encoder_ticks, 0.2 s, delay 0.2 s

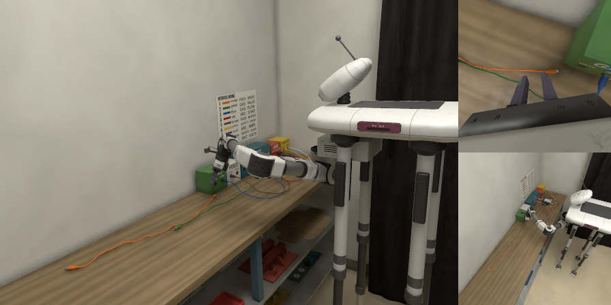R joints -74 106 82 110 96 83 -71, 757 177 115, 37 22 -90, 53 -85 1, 26. Torso joints 558. Base. Camera -293 1315 668, 61 -75 -26, -78 -62 -7
1210,3255,2978,3297,3136,2992,1239,26,558,0,0,2048

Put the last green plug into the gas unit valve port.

1167,3267,3001,3244,3146,3025,1151,26,558,0,0,2048
